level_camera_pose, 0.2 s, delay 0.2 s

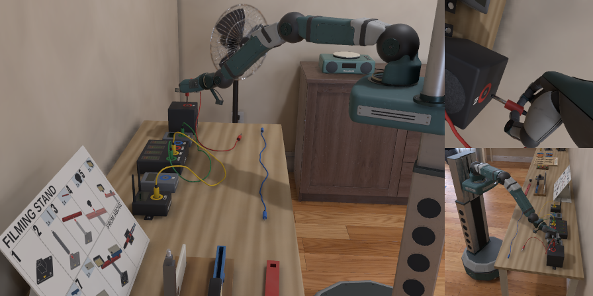R -143 526 1924, -20 37 91, -98 -2 -21, 3, tips 21 33 107, 19 57 108, 7 45 63. Base. Camera 698, 0 38 93, 100 -1 0
R464632731480537591402498479003t500500500i500500500m500500500 B500500500

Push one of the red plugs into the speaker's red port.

R465634731479537591402497479000t499507497i501494497
